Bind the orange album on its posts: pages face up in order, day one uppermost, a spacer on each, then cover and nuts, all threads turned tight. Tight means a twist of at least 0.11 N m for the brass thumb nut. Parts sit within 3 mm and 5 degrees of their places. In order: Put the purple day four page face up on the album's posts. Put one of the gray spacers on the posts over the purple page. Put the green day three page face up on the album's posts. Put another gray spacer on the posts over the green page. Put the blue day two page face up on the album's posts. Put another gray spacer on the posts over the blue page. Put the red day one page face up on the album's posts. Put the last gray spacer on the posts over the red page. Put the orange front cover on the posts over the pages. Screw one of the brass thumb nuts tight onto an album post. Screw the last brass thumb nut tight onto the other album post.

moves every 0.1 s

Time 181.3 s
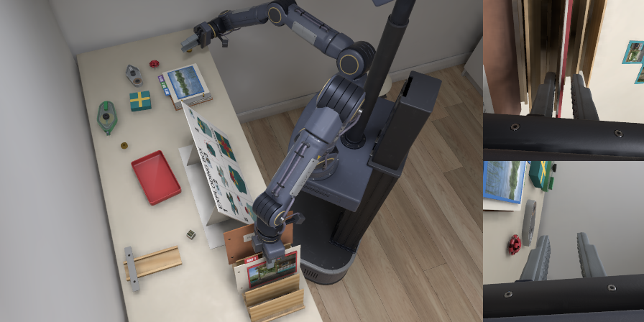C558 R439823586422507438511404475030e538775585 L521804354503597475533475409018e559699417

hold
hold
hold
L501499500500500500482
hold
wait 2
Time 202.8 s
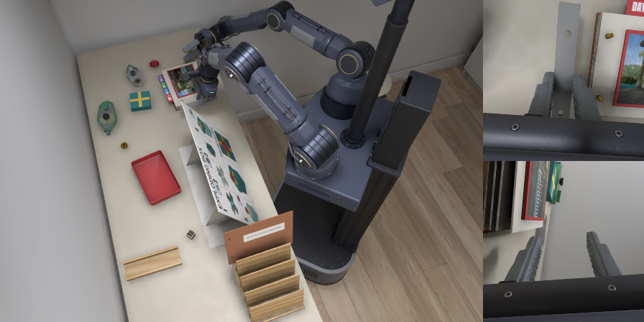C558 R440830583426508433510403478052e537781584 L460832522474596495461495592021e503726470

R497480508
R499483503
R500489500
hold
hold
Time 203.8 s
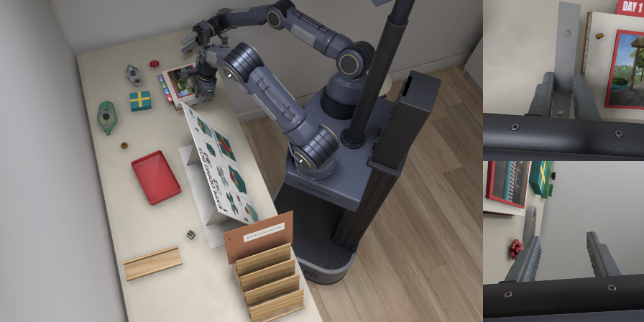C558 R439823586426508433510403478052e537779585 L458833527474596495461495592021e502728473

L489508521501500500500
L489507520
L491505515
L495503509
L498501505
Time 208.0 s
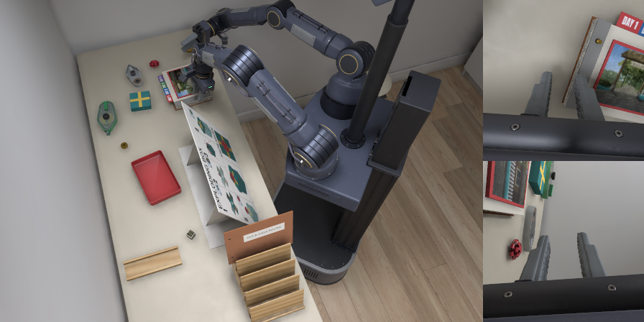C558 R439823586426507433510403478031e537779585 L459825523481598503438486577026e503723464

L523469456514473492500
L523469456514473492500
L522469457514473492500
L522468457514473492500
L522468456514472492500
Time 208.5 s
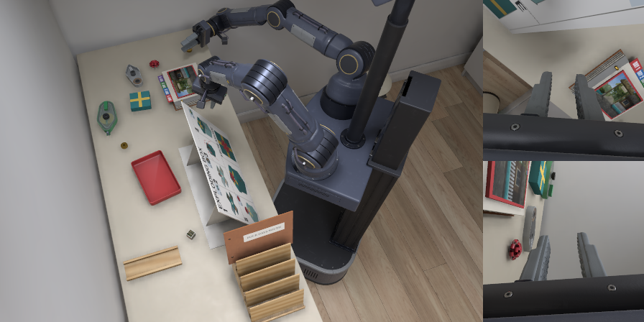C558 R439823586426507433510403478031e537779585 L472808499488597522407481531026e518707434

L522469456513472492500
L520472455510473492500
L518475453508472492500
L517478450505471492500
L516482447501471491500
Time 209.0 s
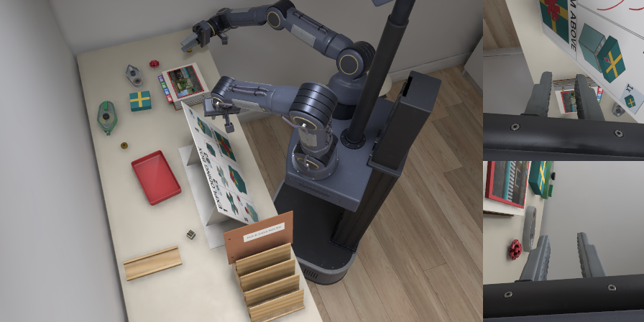C558 R439823586426507433510403478031e537779585 L482793474486593534403494475026e546702412

L515484444500470490500
L515485443499469490500
L515485443498469490500
L515485443498469490500
L516484442498469490500
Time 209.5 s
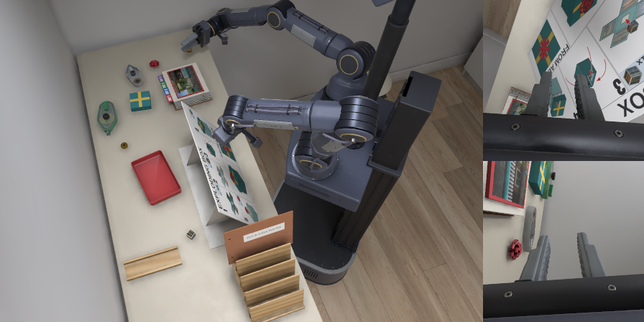C558 R439823586426508433510403478031e537779585 L491785443486596525434509426026e570704406

L516484443498470491500
L516484442498469490500
L516485442498469490500
L517486442496470491500
L518487441492472493500
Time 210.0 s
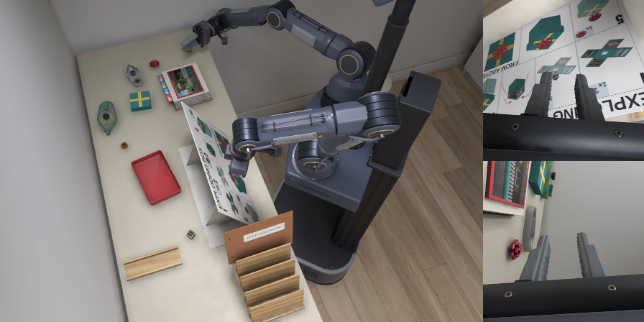C558 R439823586426508433510403478031e537779585 L500777412491599515487514402026e582705411

L519490440487474494500
L521492439482476495500
L521494444480480496500
L519495452480484497500
L513496465485489498500
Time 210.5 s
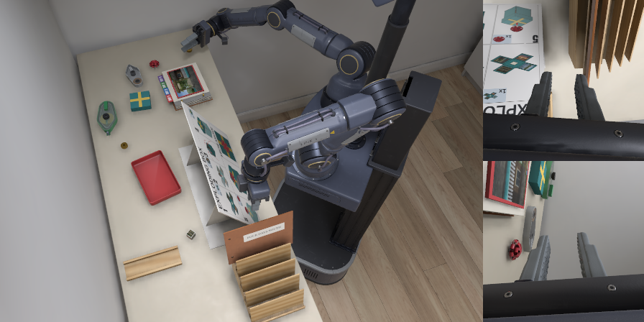C558 R439823586426508433510403478031e537779585 L510773383499599483528484405026e584703419

L508497478491494498500
L504499489495497499500
hold
hold
L501499499
hold
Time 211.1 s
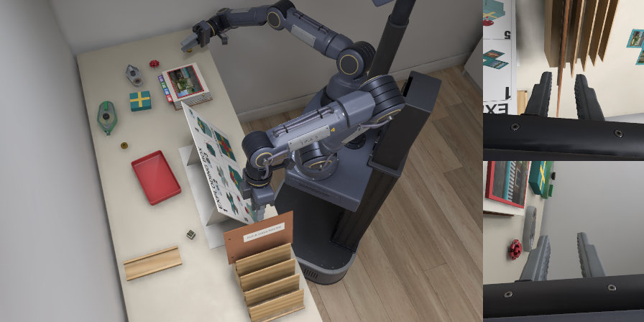C558 R439823586426508433510403478031e537779585 L512773377502597474533475409026e583702420

hold
R501500500
hold
hold
R501499500
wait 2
L501503499500500500492
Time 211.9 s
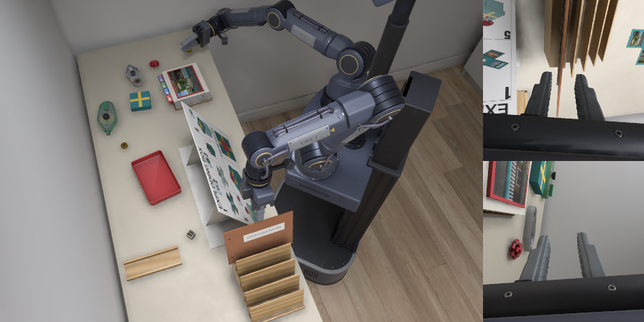C558 R439823586426508433510403478031e537780585 L512773377502597474533475409026e583702420

L501507498
L502514496
L502520494
L501525493
L501527492
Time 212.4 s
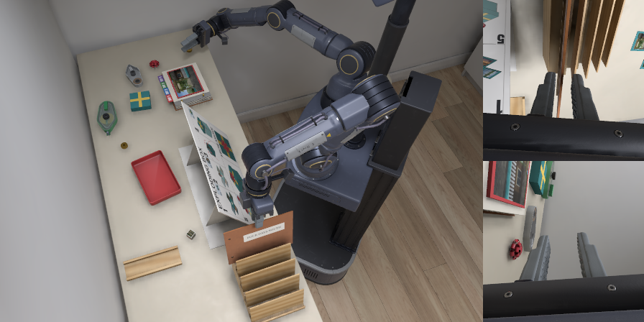C558 R439823586426508433510403478031e537780585 L512783375502597474533475409018e580702420

L501523493
L502518495
L502511497
L501505498
hold
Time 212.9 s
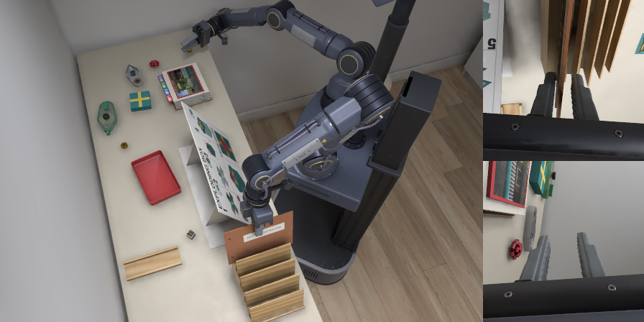C558 R439823586426508433510403478031e537780585 L513790372502597474533475409018e576701419

L501500500
hold
hold
L501500500500500500482
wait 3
R502498499 L501499499
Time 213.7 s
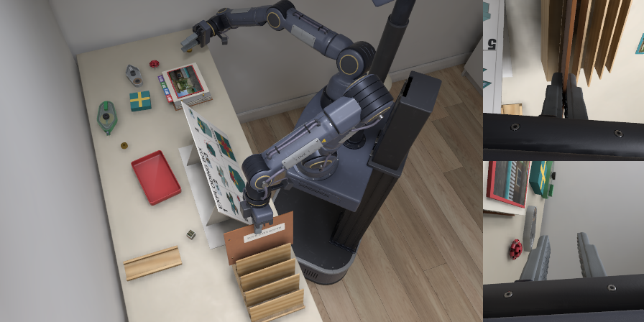C558 R439823586426508433510403478031e537780585 L513791373502597474533475409003e576701419

R505494496501499503500 L501496500
R508489491502498506500 L501491501
R515480484503497511500e501475500 L500483503
R522472476504495515500 L501474506
R528465471505494519500 L501464508
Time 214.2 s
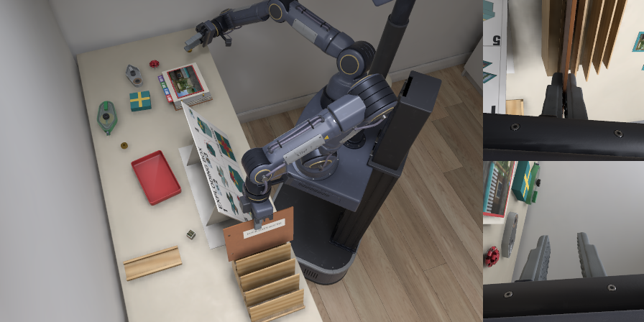C558 R445815579429499430526407475031e539768585 L512784374502597474533475409002e579701419

R532460466506493523500 L501456511
R534458464506492524500 L500452515500498502500
R534459464506492524500 L498452518500495505500
R535459465507492524500 L494453523499491510500
R534460465507492524500e510472494 L491456528498486515500
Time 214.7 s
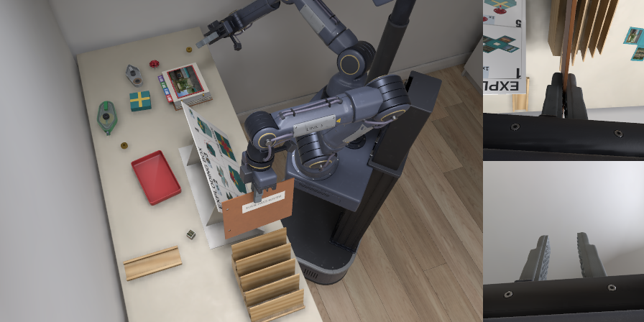C558 R463793560443479420566431471031e546749585 L511758384496596473542478412002e588703422

R534460465506492524500e510473492 L488459534499482519500
R535460464506492524500e512473492 L486463539500479520500
R535460465507492524500e513473491 L486473544504479515500
R534462466507492523500e513473490 L486485548509482510500
R532464467506492522500e514475490 L486497552515485503500
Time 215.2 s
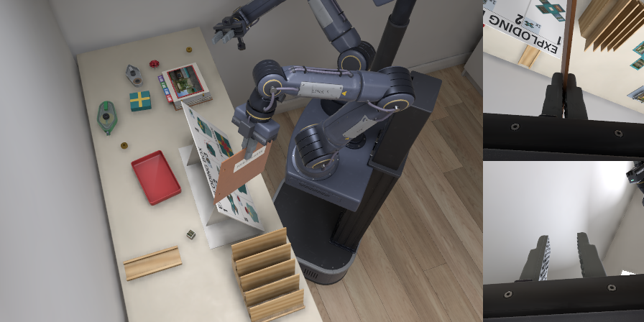C558 R481772541467469411592470476031e553733581 L503741406478593472575498434002e592704429

R531466469506493521500e514477489 L486505557520487499500
R524474476505495517500 L486510559522488496500
R517482483503496511500 L487511559522488495500
R510490492501497506500 L487513559524489493500
R504496497 L488515559526490490500
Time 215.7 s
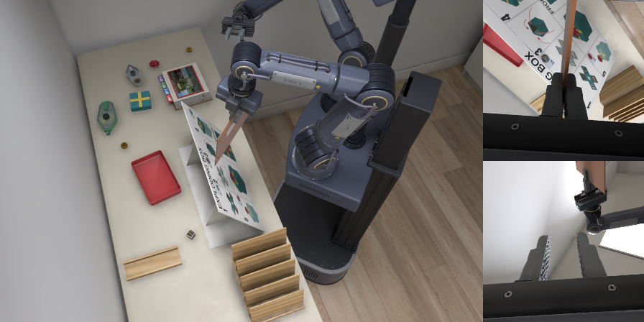C558 R493760530483469406599498483031e559725576 L495746439489599506589513456002e579700426

L489516558527491488500
L489517558529492486500
L489518557531493485500
L489517556530493485500
L490514550527493486500
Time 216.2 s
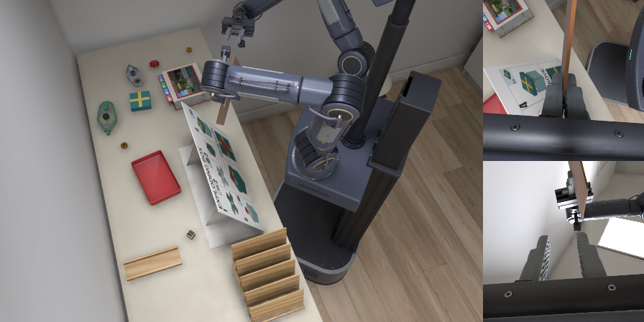C558 R493760530484469406599498484031e559725576 L489755471509583556597506476002e559699417

L491512544524494488500
L493508531518496492500
L496505518511497495500
L499503508
hold
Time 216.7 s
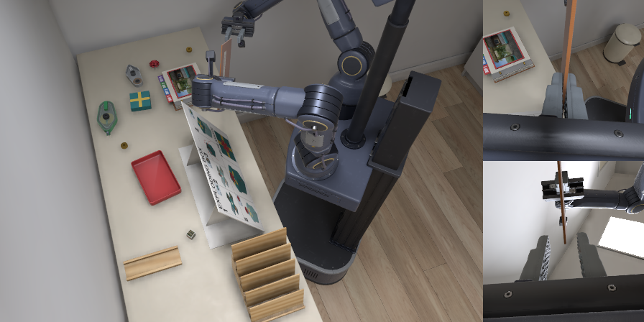C558 R492760530484469406599498484031e559725576 L485759486515563577599498483002e547701412

L501500500501500500500
hold
hold
R501499497 L501499499
R499498494
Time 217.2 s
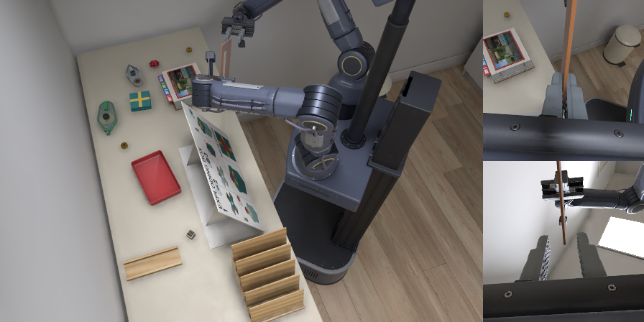C558 R492760530484469406599498484031e559725576 L485759486515562577599498483002e547701412

R498495488
R496493482500501500500
R496492476
R496490473
R497491475
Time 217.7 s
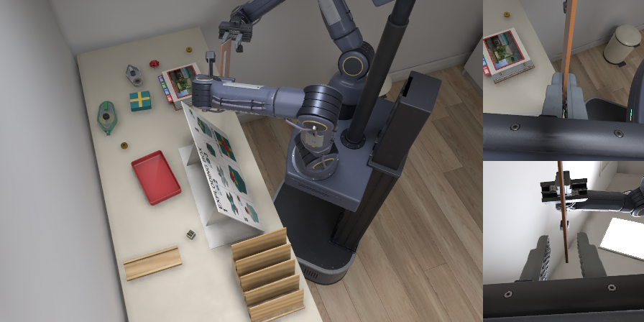C558 R490756519483469407598498483031e559722573 L485759486515562577599498483002e547701412

R497493480
R499496488
R500497493
hold
hold
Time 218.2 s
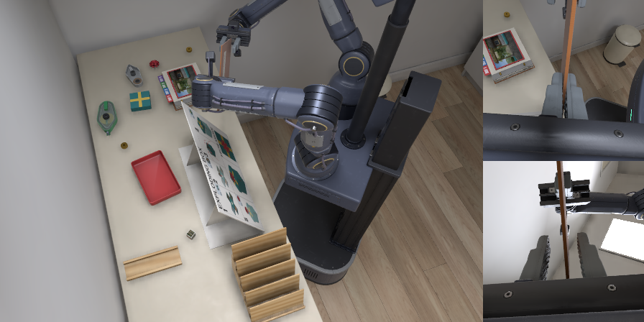C558 R489754513483469407598498483031e558721571 L485759486515562577599498483002e547701412

hold
hold
R502500500500500500470
hold
R501499500
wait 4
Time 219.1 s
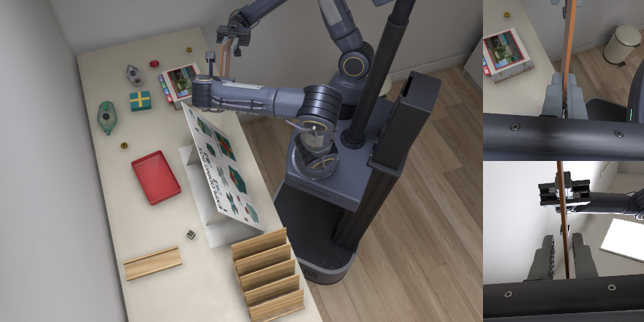C558 R489754513483469407598498483012e558721571 L485759486515562577599498483002e547701412

hold
hold
hold
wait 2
L502499500500501500522
hold
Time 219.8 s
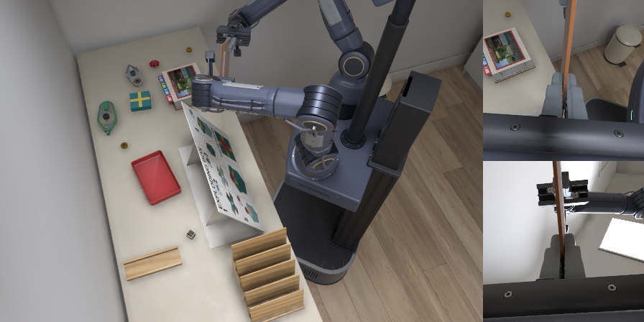C558 R489754513484469406599498484003e558721571 L485759486514562577599498484002e547702412

hold
L502500500500500500500
R502499500500500500500
hold
L501497498
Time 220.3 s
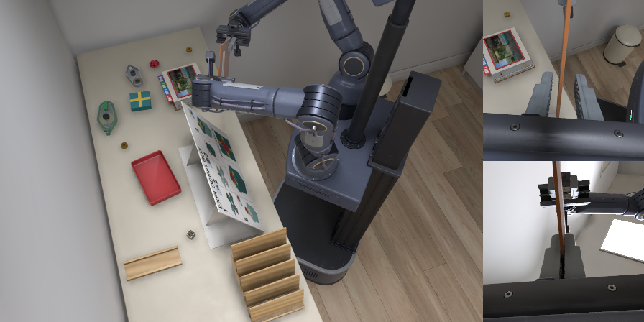C558 R489754513483469406598497483003e558721571 L485759486515562577599497483024e547702412

L500495495
L499491489
L498485481
L497485478500502503500
L496489478501504508500
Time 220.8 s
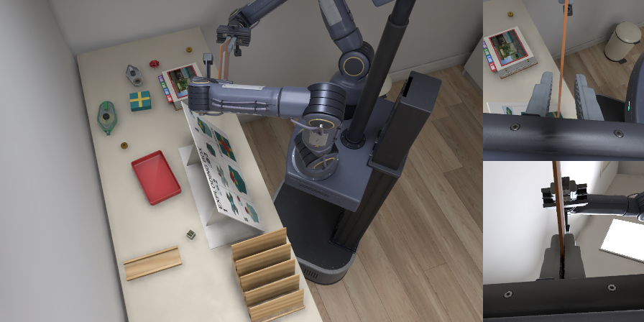C558 R489754513483469406598497483003e558721571 L483753477514563577598501482024e550701413

R499502503499500498500 L496500482502507514500
R495507508498501495500 L496513489502511520500
R490514515497503491500 L495523498501512523500
R484522524496505487500 L494529505500512523500
R479529531494506483500e487518509 L494532514499510518500
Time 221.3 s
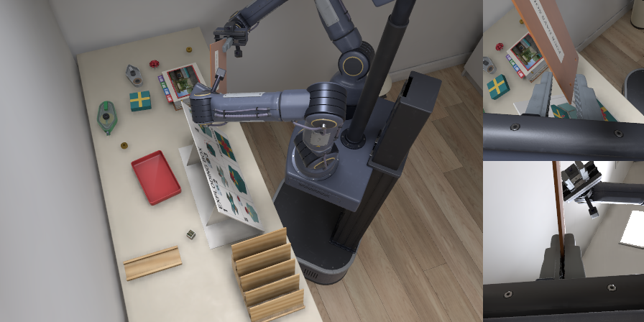C558 R483762521473468409596480478003e556725573 L480764475505564576586537463024e550701414

R476534536493507480500e485522510 L492535524497506512500
R475536536493507479500 L491536532494503507500
R475536537493507479500 L491536537493500503500
R474537538493507478500 L490537540492499501500
R474536537493507479500 L489536540492499500500
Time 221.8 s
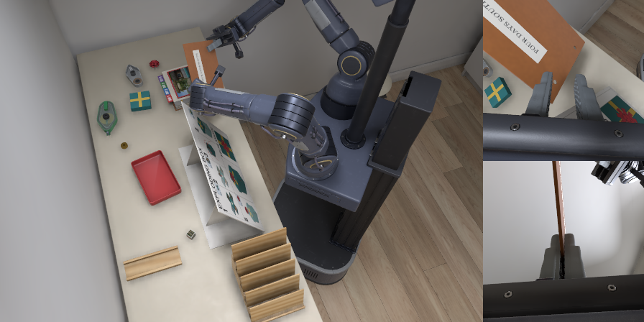C558 R468783542449473418576441472003e549738580 L474784494502573568581539455024e531706410

R475537537493507479500 L489536540492498501500
R476538538493507478500 L489537540492498501500
R476537537493507479500 L490537539491496498500e456518532
R476537537493508479500 L490538538490493495500
R475538537493508478500e488526502 L490541536488490492500
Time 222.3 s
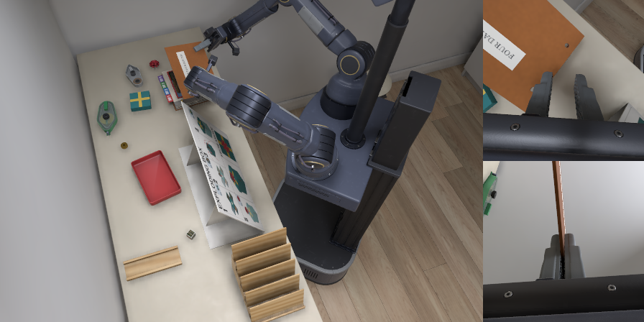C558 R453804562431488429542413474003e544752584 L467806516502584555585527455024e506716424

R476538537493507479500e488528500 L490541533486486489500
R478538535493506480500e489532501 L491542532485484486500
R482536530494506483500e491532501 L492540529485483486500
R487531521496505488500e493529500 L494533523487485488500
R492526512498503492500e493526499 L496525517490489491500
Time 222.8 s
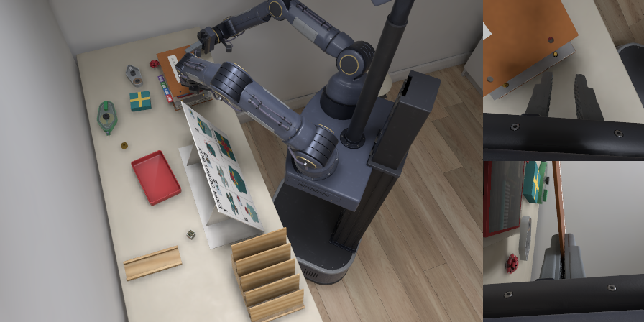C558 R443824579423504437510402481003e538768584 L463827531512594533597495478024e494729455

R497519505499502496500 L498514510494493494500
R499511501 L500506504
R501505499 L500501500
L500499499500500500500
hold
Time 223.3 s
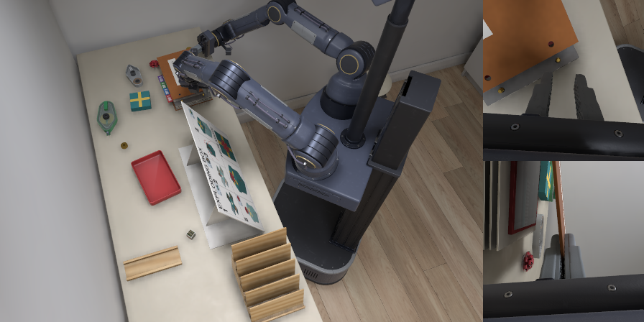C558 R442829580422506438508402481003e537773584 L462830533515594529598490483024e493733461

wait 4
R500498499
hold
hold
hold
R502499497
R503499494
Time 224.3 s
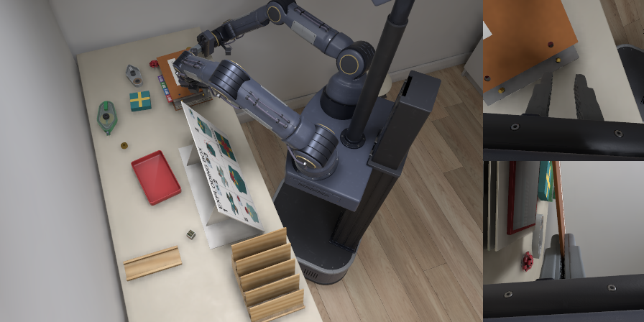C558 R442829579422506438508402481003e537772584 L462830534515594529598490483024e493733461

R505498491
R506498489
R506499489
R504500491
hold
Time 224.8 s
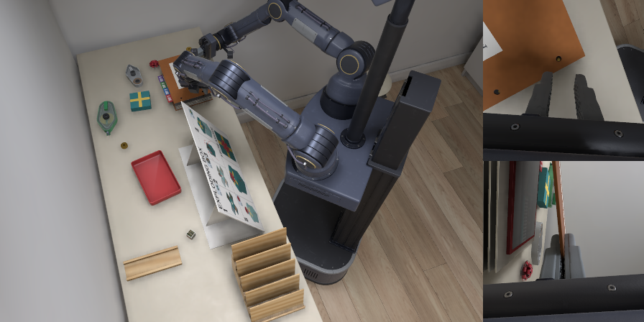C558 R444829574422506438508402481003e538769584 L462830533515594529598490483024e493733461

hold
R502501499
R502504499
R501506499500500501500
R501505499
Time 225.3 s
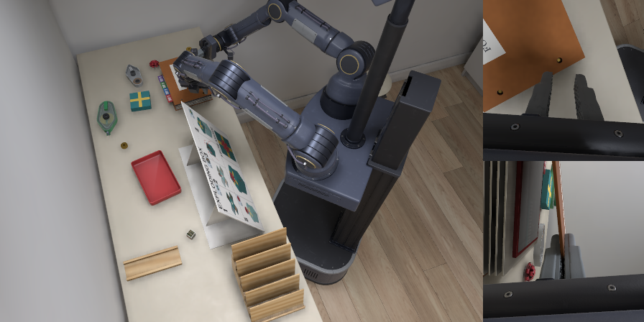C558 R445831574422505438508402481003e537770584 L462830533515594529598490483024e493733461

R501504499
R501502499
hold
R501499499
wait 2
R501499499500500500534
hold
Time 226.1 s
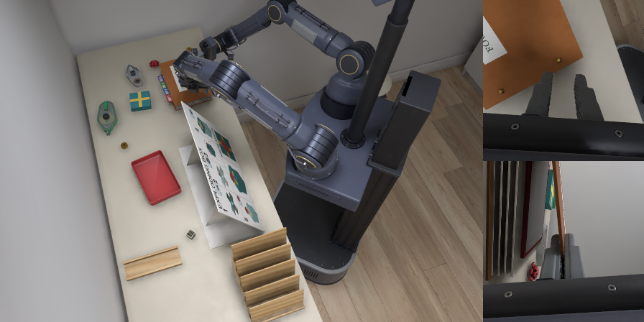C558 R445832574422505438508402481003e537772584 L462830534515594529598490483024e493733461

hold
hold
hold
hold
hold
hold
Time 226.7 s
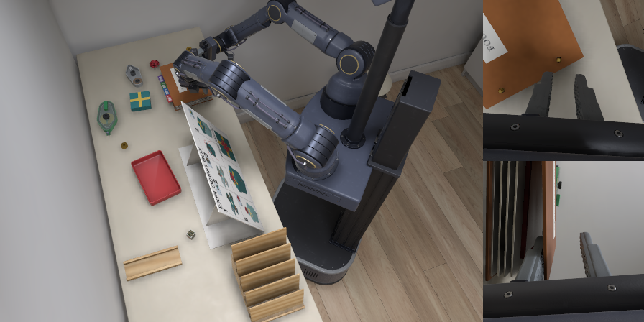C558 R445832574422505438508402481037e537772584 L462830533515594529598490483024e493733461

R500499501 L499499496499499500500
R499499503 L497499491498498500500
R498499506 L492500482496497499500
R496499511 L486500470492496498500
R494498515 L481500460489494497500
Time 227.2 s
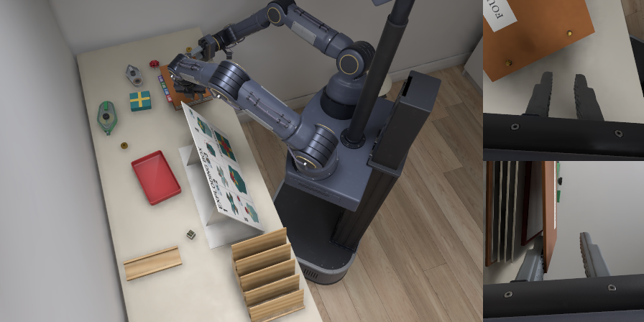C558 R443832578422505438508402481037e537774584 L457830523515597521599487489024e492733460

R493496519 L477500452487492497500
R493492517501501500500 L476500448486492497500
R494487512501502500500 L476500448486492497500
R493481503503504501500 L477500450487492497500
R493480492506508502500 L479499454488493497500e490513496
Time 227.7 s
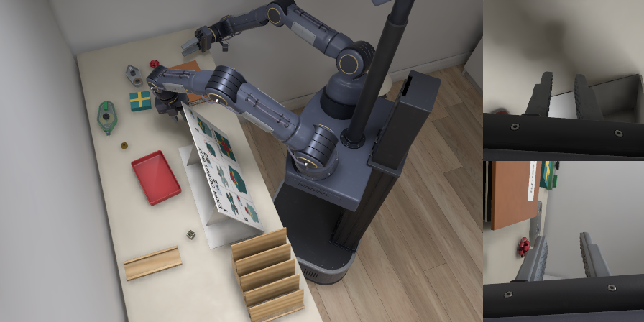C558 R438826584419507442508403477037e538775585 L443830496520598499598480509024e490735457

R492483481509512503500 L480499456488493497500e489516496
R491487473511514504500e499460487 L480500457488493497500
R492491471512515503500e498466485 L482499460489494498500
R493494473511514502500 L484499465490495498500
R496496478509511502500 L487499471492495498500
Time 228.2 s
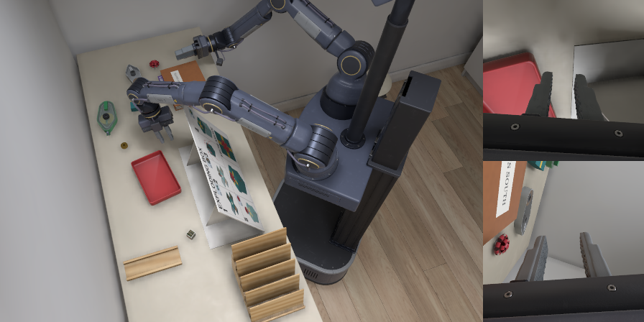C558 R434821570406511466505410457037e538755579 L433830474526595482594478525024e485743456

R498498486506507502500 L491499480495497499500
R499498494503503501500 L496499489497499500500
R500499498 L500499496
hold
hold
hold
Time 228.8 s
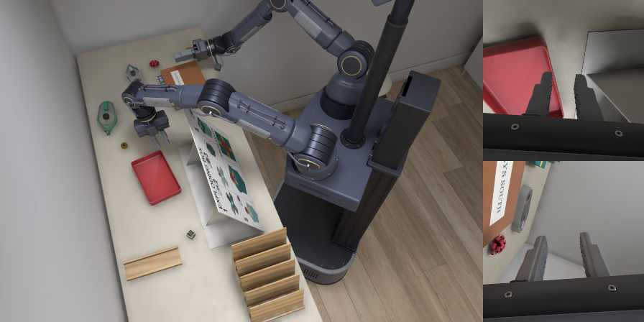C558 R433821568405511471504412453037e537752577 L431830470527594479594479528024e484746455

hold
hold
R502499500 L501500501
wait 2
R501499500
hold
B501499500
B505494500
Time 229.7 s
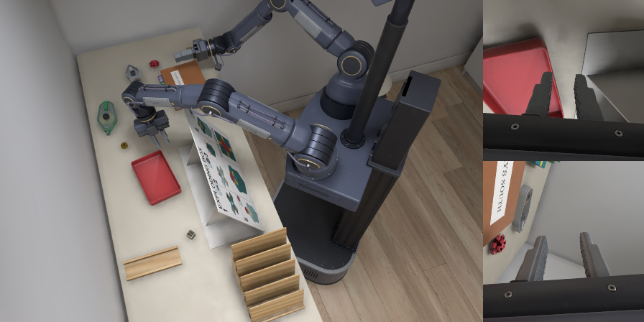C558 R433821568405511471504412453037e537752577 L431830471527594479594479528024e483746456

B513485499
B522475499
B530467500
R501500502 B536460500
B539456499
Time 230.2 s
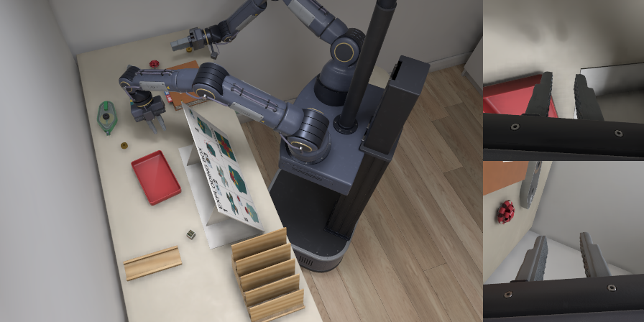C558 R428821587405511471504412453037e532753596 L425830490527594479594479527024e478746475

B540454499
B539456499
B535461499
B527469499
L502498497500499500500 B519478500
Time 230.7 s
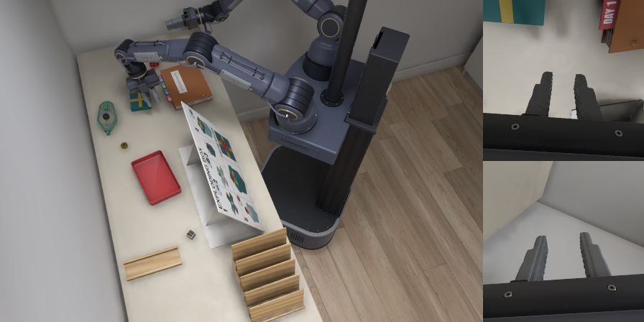C558 R420821617405511471504412453037e524752625 L417830520527594479594479527024e470746503

B512487500
L501500498
hold
hold
hold
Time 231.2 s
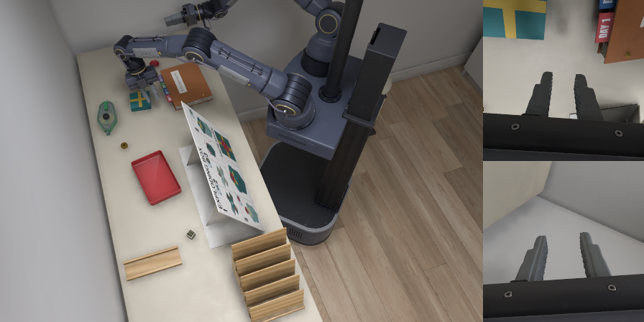C558 R419820620405511471504412453037e523752629 L416830522527594479594479528024e468746507

hold
R501499500 L498500494500500500517
L495500487
L489502476
L483504466501500500500
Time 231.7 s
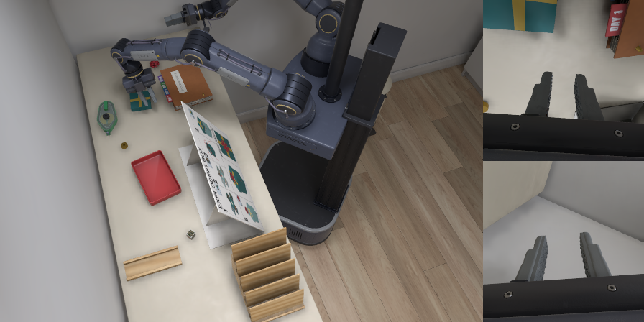C558 R419820621405511472504412453037e523752629 L413830517527594479594479528031e467748505

L477505457503502502500
L474506452505506504500
L472506451508510507500
L471506453510514510500
L473506456512516513500
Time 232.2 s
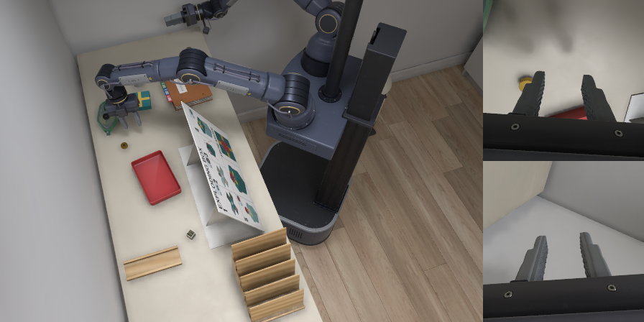C558 R419821620405511471504412453037e523752629 L398834492516598488598486512041e463753490

L478504465512516512500
L485502476508512509500
L491501486505507506500
L497500494502503503500
L501499498500501501500
